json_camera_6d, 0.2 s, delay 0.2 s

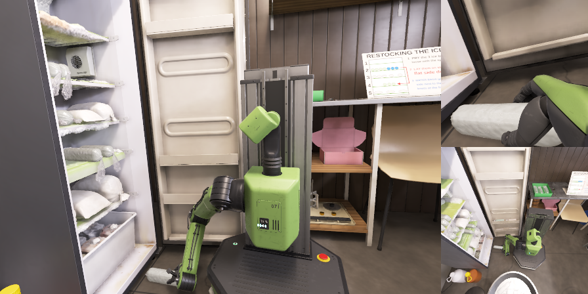R -240 645 1161, -63 63 45, 34 -30 89, 42, tips 15 17 124, 21 74 125, 4 74 125, -12 72 122. Base. Camera 882, -5 -98 -19
{"arm": {"position": [-0.240, 0.645, 1.161], "rotation": [-0.697, -0.717, 0.022, 0.338, -0.302, 0.891], "gripper": 0.042, "thumb": [0.015, 0.017, 0.124], "index": [0.021, 0.074, 0.125], "middle": [0.004, 0.074, 0.125], "ring": [-0.012, 0.072, 0.122]}, "base": [0.000, 0.000, 0.000]}

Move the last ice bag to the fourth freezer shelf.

{"arm": {"position": [-0.236, 0.631, 1.164], "rotation": [-0.656, -0.755, 0.020, 0.374, -0.302, 0.877], "gripper": 0.027, "thumb": [0.018, 0.054, 0.112], "index": [0.021, 0.053, 0.120], "middle": [0.005, 0.061, 0.122], "ring": [-0.012, 0.067, 0.121]}, "base": [0.000, 0.000, 0.000]}
